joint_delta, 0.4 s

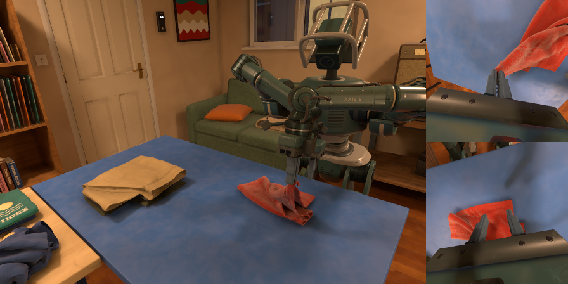R joints 124 1 -115 96 -56 67 80, 377 56 866, 1 -1 -100, -1 100 -1, 40. L joints 113 22 -102 78 101 -86 -36, 560 100 945, 22 2 -98, -98 1 -22, 4. Torso joints 243. Base. Camera 1146 369 1311, -68 -63 -37, -66 75 -6

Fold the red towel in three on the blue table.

R468471483470483482499500 L500500500500500500500502
